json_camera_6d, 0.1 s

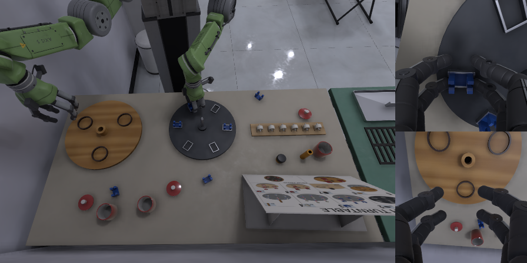R -446 -59 635, 3 43 90, 99 -15 4, 44, tips 18 -30 147, 18 30 146, -18 30 146, -18 -30 146. L -12 -125 880, 3 43 90, 44 81 -40, 23, tips 18 20 146, 18 -20 147, -18 -22 147, -18 22 147. Base. Camera 774, -3 -43 -90
{"right": {"position": [-0.446, -0.059, 0.635], "rotation": [-0.148, -0.891, 0.429, 0.989, -0.146, 0.037], "gripper": 0.044, "thumb": [0.018, -0.030, 0.147], "index": [0.018, 0.030, 0.146], "middle": [-0.018, 0.030, 0.146], "ring": [-0.018, -0.030, 0.146]}, "left": {"position": [-0.012, -0.125, 0.880], "rotation": [0.899, -0.407, 0.159, 0.436, 0.806, -0.400], "gripper": 0.023, "thumb": [0.018, 0.020, 0.146], "index": [0.018, -0.020, 0.147], "middle": [-0.018, -0.022, 0.147], "ring": [-0.018, 0.022, 0.147]}, "base": [0.000, 0.000, 0.000]}

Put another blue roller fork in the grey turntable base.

{"right": {"position": [-0.446, -0.059, 0.635], "rotation": [-0.148, -0.891, 0.429, 0.989, -0.146, 0.038], "gripper": 0.044, "thumb": [0.018, -0.031, 0.147], "index": [0.018, 0.029, 0.147], "middle": [-0.018, 0.029, 0.147], "ring": [-0.018, -0.029, 0.147]}, "left": {"position": [-0.012, -0.125, 0.880], "rotation": [0.899, -0.408, 0.158, 0.436, 0.807, -0.399], "gripper": 0.027, "thumb": [0.018, 0.023, 0.146], "index": [0.018, -0.023, 0.147], "middle": [-0.018, -0.004, 0.141], "ring": [-0.018, 0.004, 0.140]}, "base": [0.000, 0.000, 0.000]}
